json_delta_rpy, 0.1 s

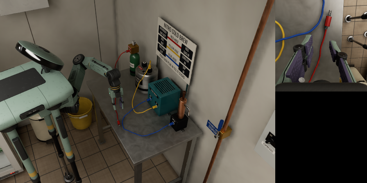R 506 -139 114, -4 -17 -98, -97 24 0, 36. Base. Camera -150 -1153 1328, 47 58 -67, 78 -63 0

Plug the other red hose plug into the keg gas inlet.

{"arm": {"position": {"x": -7.3, "y": -8.5, "z": -11.7}, "rotation": {"roll": -0.2, "pitch": 0.1, "yaw": -3.2}}}
